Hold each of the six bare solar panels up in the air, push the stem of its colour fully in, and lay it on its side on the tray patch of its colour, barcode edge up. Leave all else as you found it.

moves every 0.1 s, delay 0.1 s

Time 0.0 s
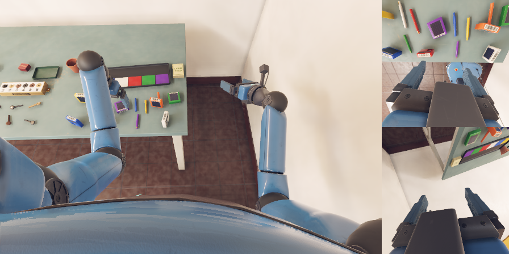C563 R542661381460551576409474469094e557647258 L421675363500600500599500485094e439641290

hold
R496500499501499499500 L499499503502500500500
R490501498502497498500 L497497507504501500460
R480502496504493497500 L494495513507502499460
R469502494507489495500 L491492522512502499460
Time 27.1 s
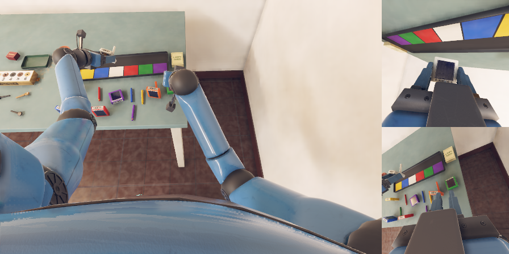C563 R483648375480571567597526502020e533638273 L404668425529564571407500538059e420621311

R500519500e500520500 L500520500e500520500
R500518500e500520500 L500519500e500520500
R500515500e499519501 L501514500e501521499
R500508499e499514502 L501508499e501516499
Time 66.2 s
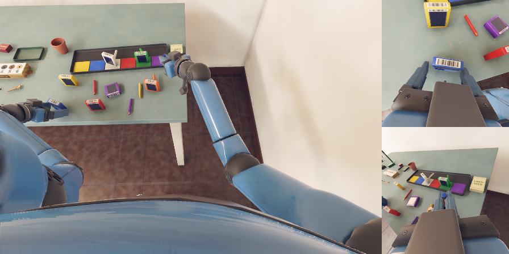C563 R472644397442540571580508560009e536635283 L361678359524576560593500463072e412639277

hold
hold
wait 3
R502499502498500501500 L501494500499499500500
R504498505496501501500 L502489501
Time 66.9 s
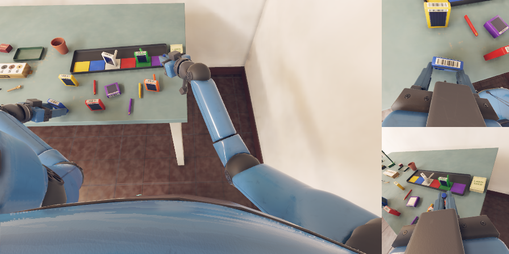C563 R472644397442540571580509560009e536635283 L361677359524576560593500464059e412639277

R508497509494502502500 L508484504498497498500
R511496512491502502500 L515480508497493495500
R513495514489502503500 L523481512495489492500
R513495514489502503500 L528484514493487491500
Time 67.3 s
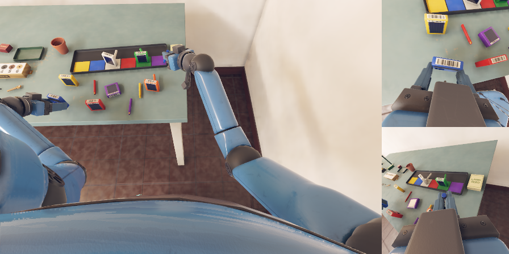C563 R475643402443546568581518556009e536632287 L366670362522578559596494472059e414639278

R512494513489502503500 L531487516493486490500
R510494512489503503500 L532489516493486490500
R504496511491503502500 L533490515493486490500
R497497509493502502500 L533490515493486490500
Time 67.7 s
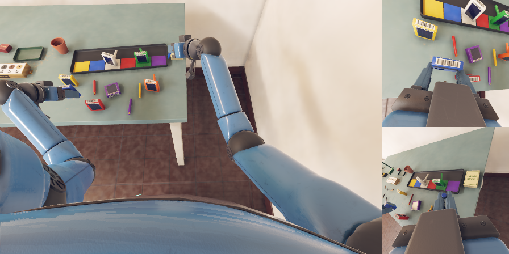C563 R480641407442553562581529550009e536626295 L378665368522581555597479491059e419640281

R492499505 L533491515493486490500
R491501502499500500500 L533492515492486490500
R494500500 L534492515492486489500
L535492515493486489500
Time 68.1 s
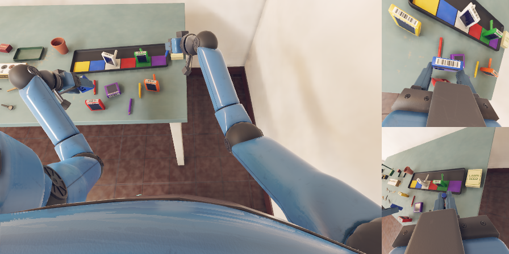C563 R477641410443556560582534547009e535621299 L395661375523584550591464519059e424640285

L535494515493485490500
L535495515493485490500
L536494516493486490500
L536494516493486490500
